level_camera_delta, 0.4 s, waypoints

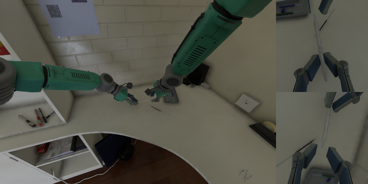R 87 400 443, -26 89 37, -21 -43 88, 23. L -14 436 442, 72 69 7, 9 0 -100, 9. Base. Camera 499, 0 63 78, 100 0 0

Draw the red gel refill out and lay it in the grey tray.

R496511503500501500500 L500500500500500500491 B500499500
